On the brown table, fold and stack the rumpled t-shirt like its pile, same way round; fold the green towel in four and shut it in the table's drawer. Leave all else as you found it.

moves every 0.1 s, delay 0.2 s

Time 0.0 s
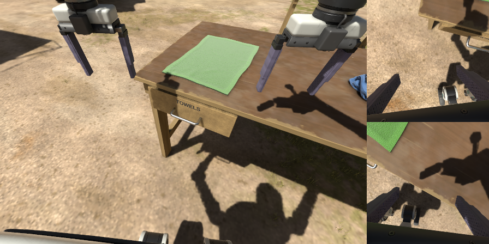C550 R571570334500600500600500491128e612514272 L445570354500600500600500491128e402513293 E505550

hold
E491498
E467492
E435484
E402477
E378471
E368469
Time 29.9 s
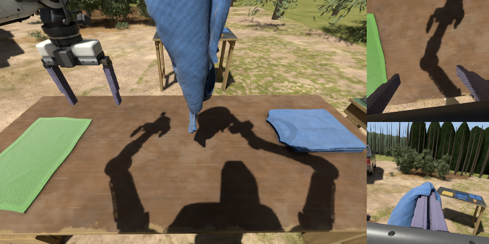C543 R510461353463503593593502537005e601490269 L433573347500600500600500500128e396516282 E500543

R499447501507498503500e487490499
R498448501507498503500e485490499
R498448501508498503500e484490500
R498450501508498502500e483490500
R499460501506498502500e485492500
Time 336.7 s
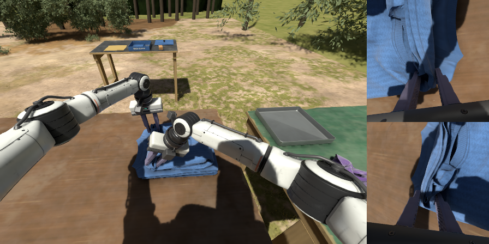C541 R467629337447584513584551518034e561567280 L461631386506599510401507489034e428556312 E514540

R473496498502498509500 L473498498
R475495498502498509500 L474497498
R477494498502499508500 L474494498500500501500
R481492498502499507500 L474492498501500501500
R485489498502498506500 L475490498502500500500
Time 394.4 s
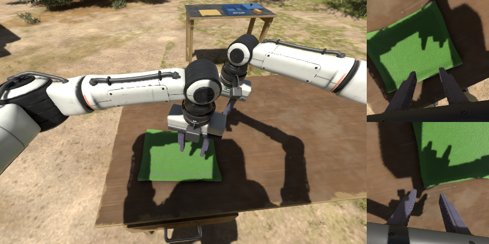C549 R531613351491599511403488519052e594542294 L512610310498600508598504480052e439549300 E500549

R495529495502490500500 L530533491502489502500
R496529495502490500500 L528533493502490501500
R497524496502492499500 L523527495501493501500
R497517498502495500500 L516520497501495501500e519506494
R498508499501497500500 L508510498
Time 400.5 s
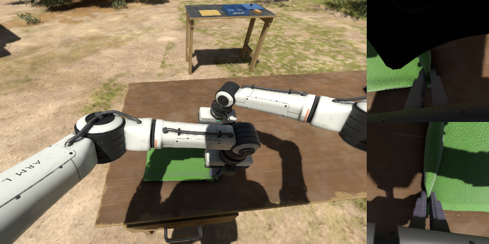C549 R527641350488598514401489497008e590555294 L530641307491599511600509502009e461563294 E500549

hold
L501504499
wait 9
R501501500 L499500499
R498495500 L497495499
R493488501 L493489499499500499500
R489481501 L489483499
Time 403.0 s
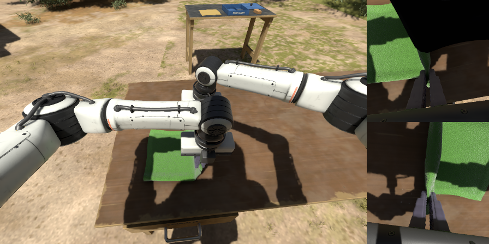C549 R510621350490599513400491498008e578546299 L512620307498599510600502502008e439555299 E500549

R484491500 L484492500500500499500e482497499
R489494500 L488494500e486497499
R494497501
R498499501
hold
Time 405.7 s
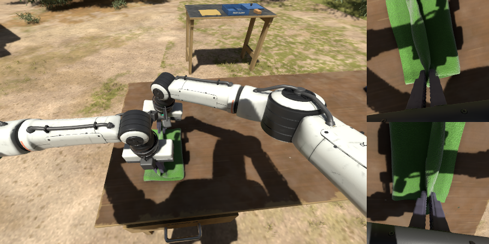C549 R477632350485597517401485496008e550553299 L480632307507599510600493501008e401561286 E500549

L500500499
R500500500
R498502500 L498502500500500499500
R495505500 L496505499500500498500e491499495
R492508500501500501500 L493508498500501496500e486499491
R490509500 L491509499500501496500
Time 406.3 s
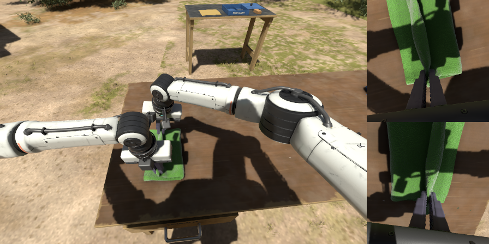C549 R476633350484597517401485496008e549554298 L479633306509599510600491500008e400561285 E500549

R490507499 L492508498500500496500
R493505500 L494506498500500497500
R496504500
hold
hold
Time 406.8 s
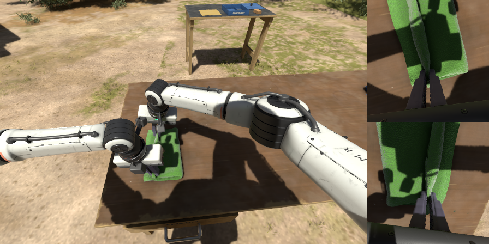C549 R472636350484597518401485496008e545556297 L475636306514598511599486500008e394561281 E500549

hold
R500500500500500500500
hold
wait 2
R499501500500500500528 L500500500500500500528
hold
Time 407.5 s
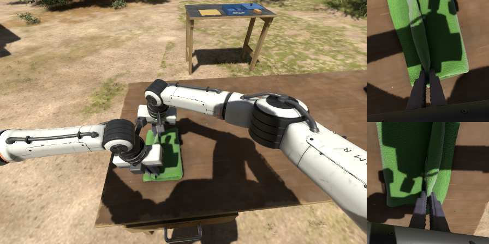C549 R472636349484597518401485496008e545556297 L475636306514598511599486500008e394561280 E500549

hold
R500501500500500501500
hold
R499501500
hold
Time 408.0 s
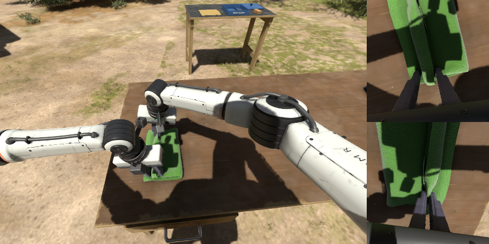C549 R472636350484597518401485496008e545556297 L475636306514598511599486500036e394561281 E500549

hold
hold
hold
hold
hold
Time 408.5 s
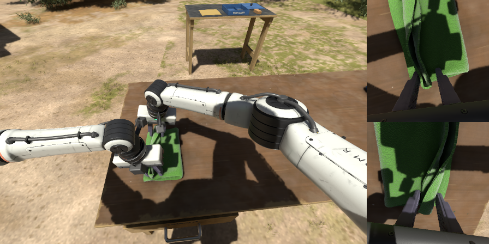C549 R472636349484597518401485496036e545556297 L475636306514598511599486500036e394561280 E500549

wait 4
R494500501501500503500 L493500500
R487500501503499506500 L486500500500500501500
R478498501504498509500 L478500500500500503500
R473497501504498511500 L472500500500500504500
R470497500503497512500 L470499500500499503500
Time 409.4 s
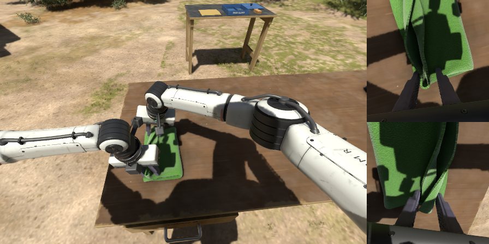C549 R467636350476595521403477494036e546557297 L470636306512599511599488500036e390560278 E500549

R471496500503497511500 L470497500500500503500
R481489501502498508500 L475491500500502502500
R492481500501499505500 L480484501499503501500
R499475500501499503500 L486478502499504501500
R501473500500500501500 L490475502500505501500
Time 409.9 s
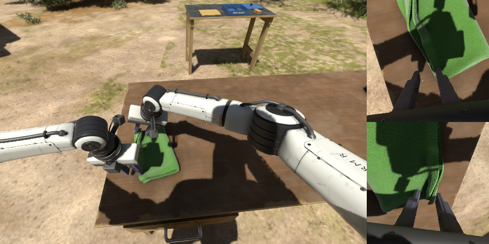C549 R455630350460588524408461488036e546559296 L455632306508599510600492498036e381555270 E500549

R503472500498504500500e507482505 L491475500501507501500
R506474499496508500500 L490476499501508501500
R511477497494511499500 L489478498501510502500
R515479495493513499500 L489480496501511502500e494486493
R519481494493514499500 L490481495501511502500
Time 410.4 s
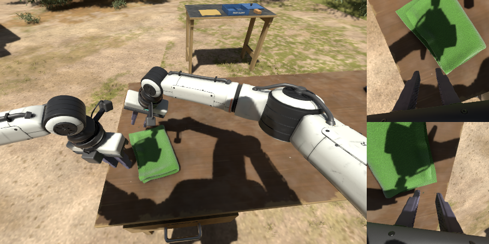C549 R458616349462589523408460500036e551551299 L449619306507599511598494483036e377548266 E500549

R522483492493514499500 L490482494501510502500
R525485492494513499500 L491485494501509502500
R526488491494512499500 L493487493501509502500
R526489490494511500500 L494489493501508502500
R526490490495510500500 L494490493501508502500
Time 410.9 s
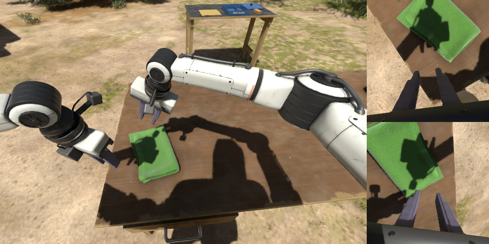C549 R470607345469592522411463528036e561546301 L444610303506599512594498465036e373543261 E500549

R527492490495509499500 L495492493501507502500
R528493490495509499500e521494499 L495493492501507502500
R528494490495508499500e522493498 L496493492501507501500
R528495490496508499500 L497494491501506501500
R527496490496508499500 L497496491501506501500
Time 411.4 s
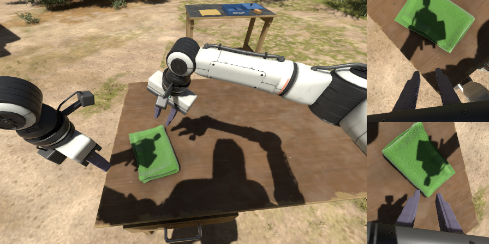C549 R487602339473595518419468548036e574543300 L441604298505599514587502451036e371540257 E500549

R527497489496508499500 L497496491501506502500
R528498489496507499500 L498497492501505502500
R528498490496507500500 L499497491500505501500
R528499490496507500500 L498498491500505501500
R527499490496506499500 L498499491501505501500
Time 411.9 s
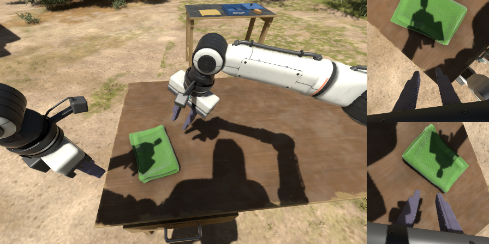C549 R501600334476596516426471561036e587543297 L440603293504599515582505443036e369539253 E500549

R522500491497505499500 L499500494500504501500
R515500494498504500500 L499500497499503500500
R508500497 L500500499
L500500499
hold
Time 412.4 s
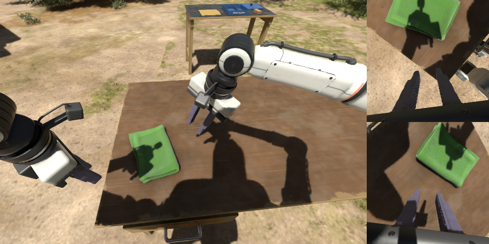C549 R511600330478596514431474568036e596543293 L440602291504599514578506437036e368539251 E500549

hold
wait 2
R494505496500503499526
R486511491499506498500e487501506
R478517486499508498500e481504508
R473521482499510498500e473505510
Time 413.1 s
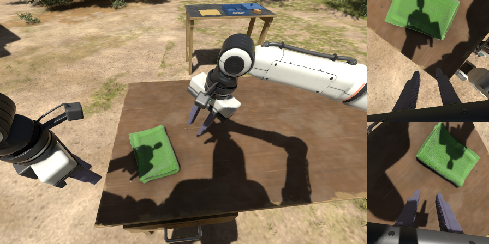C549 R508603328480597514434476571036e593543294 L440602291504599514578506438036e368539251 E500549

R471524479499512498500e469508510
R471523479499512498500e468512508
R471523480499512497500
R471523480499512497500
R470524479499512498500
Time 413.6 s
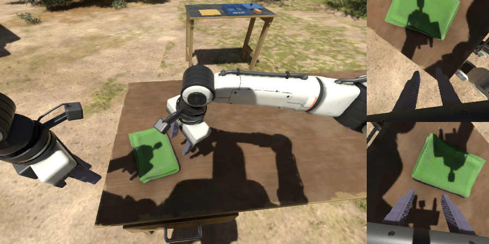C549 R493615317488598516450480584062e576548299 L440602291504599514578506438036e368539251 E500549

R472522480499511498500
R477518484500509498500
R484513488500507499500
R492506494
hold
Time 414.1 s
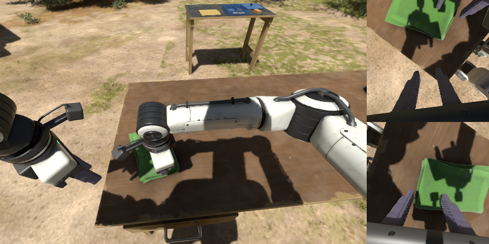C549 R480625308494599516465483592062e558555299 L440603290504599514578506438036e368539251 E500549

R500500500
hold
R500501500
R500506501
R500512502501500500500
R499519504502500501500
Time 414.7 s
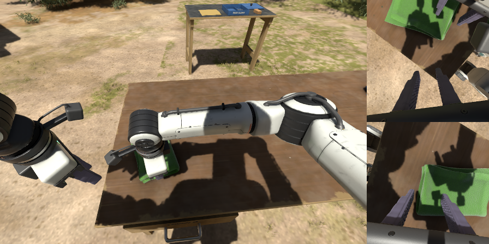C549 R479627307495599516467483593062e557556299 L440603291504599514578506438036e368539251 E500549

R498524505502500501500
R499521504502500501500
R499515503
R500508502
hold
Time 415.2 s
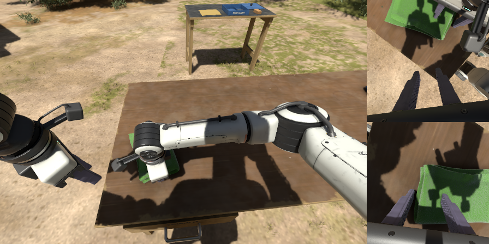C549 R478637309493598519467480592062e557561297 L440603290504599514578506438036e368539251 E500549

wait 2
R500501500
hold
R500502500
hold
R500501500
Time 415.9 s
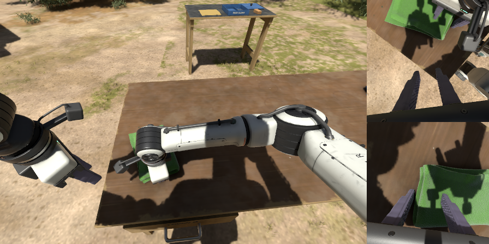C549 R478639309493598519467480592062e557562297 L440603291504599514578506438036e368539251 E500549

R500501500
R500502500
hold
R499501501
hold
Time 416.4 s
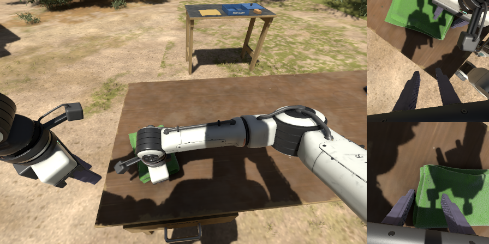C549 R478640309493598519467480592062e557562297 L440603291504599514578506438036e368539251 E500549

R500500500
hold
R500500500500500500480
hold
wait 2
R500501500
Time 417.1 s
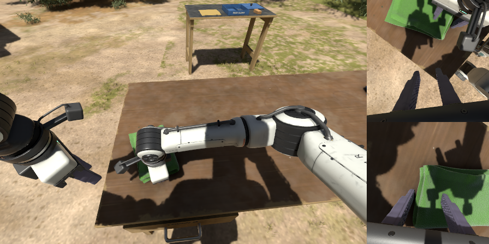C549 R478640310493598519467479592042e557562297 L440603291504599514578506438036e368539251 E500549

R500502500
R500503500
hold
R500502500
R500503500
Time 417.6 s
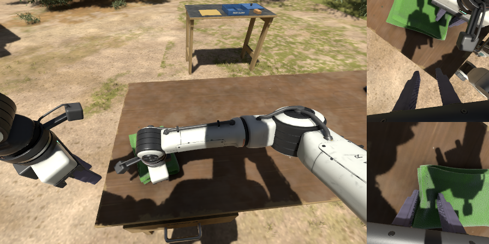C549 R478640310493598519467479592042e557562297 L440603291504599514578506438036e368539251 E500549

hold
hold
R500502500500500500490
R500502500500500500490
R500503500500500500490
hold
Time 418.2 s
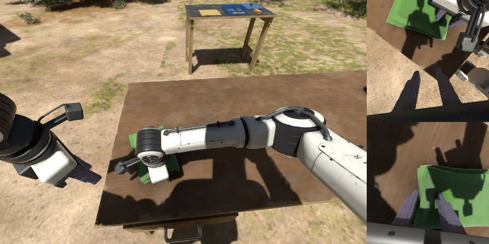C549 R478640310493598520467479592042e557563297 L440603291504599514578506438036e368539251 E500549

R500503500
R501504499499500500493
hold
hold
hold
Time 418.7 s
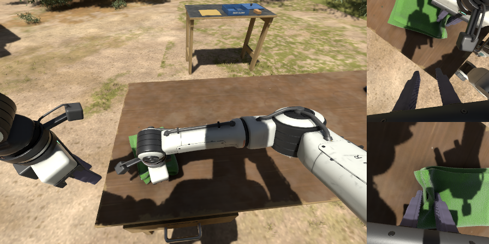C549 R477640310492597521467478592026e557563297 L440603291504599514578506438036e368539251 E500549

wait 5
R501505498498500499490
R501505498498500499490
R501504498499500499490
hold
R502505498498500499491
R502505498498500499491
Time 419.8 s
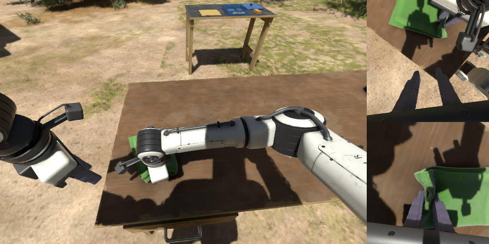C549 R477640310492597521467478592019e557563297 L440603291504599514578506438036e368539251 E500549

R502505498499500499493
R502505498499500499493
R502504498498500499493
hold
R502505498
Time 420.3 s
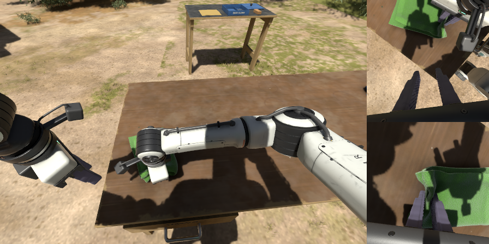C549 R477640310492598520467478592014e557563297 L440603291504599514578506438036e368539251 E500549

hold
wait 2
R501505498499500499493
R501505498499500499493
R502505498499500500494
hold
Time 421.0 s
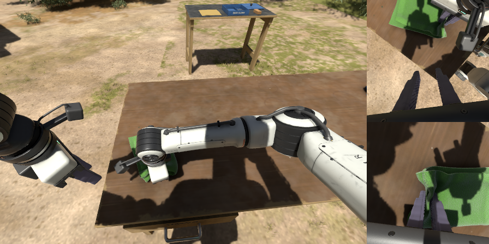C549 R477640310493598520467478592013e557563297 L440603291504599514578506438036e368539251 E500549

hold
hold
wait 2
R501500500498500498500
R500494501
R499488504497500498500
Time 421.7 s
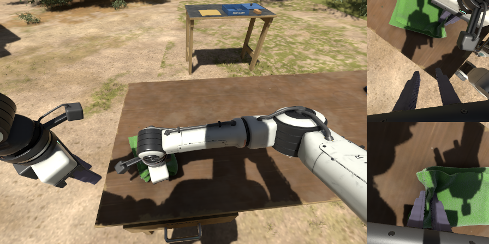C549 R478640310492598520467478592012e557562297 L440603291504599514578506438036e368539251 E500549

R498481505497500498500
R497477506497500499500
R498478507497500499500
R498482506
R499488503499500499500
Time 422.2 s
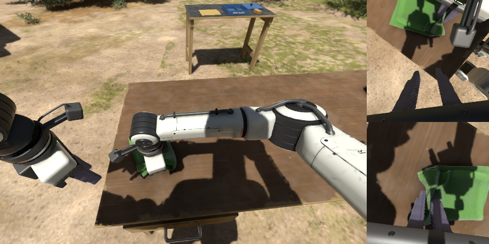C549 R477629313495599514467485593012e555557298 L440602291504599514578506438036e368539251 E500549

R499494501499500499500
R499498501
R500500500
hold
hold
